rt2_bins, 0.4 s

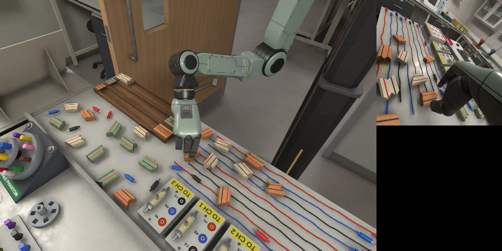R 229 436 62, 0 1 -100, -55 83 0, 26, tips 19 25 148, 20 87 150, 8 53 89, -13 48 80. Base. Camera 26 851 637, 32 -62 -72, -87 -49 3

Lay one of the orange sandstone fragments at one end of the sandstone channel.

0 128 128 128 128 128 239 197 128 128 128 128 128 128 128 128 128 128 128 128 128 128 128
